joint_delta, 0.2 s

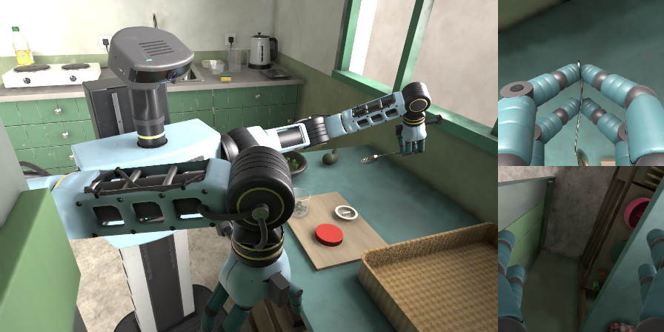R joints 124 10 -103 65 123 -99 -36, 498 -28 238, 0 0 -100, 0 100 0, 112, tips 19 -66 131, 19 66 131, -19 66 131, -19 -66 131. L joints -22 83 60 67 43 -107 99, 274 779 181, -6 43 -90, 79 -54 -31, 0, tips 18 6 131, 19 -7 130, -19 -7 130, -19 6 131. Torso joints 542. Base. Camera 703 -190 633, -70 51 -50, 58 82 2

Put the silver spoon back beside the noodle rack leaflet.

R500500500499500500500500 L448573418310554504474500t499484491i501526483m501526483r501474484 B500500500
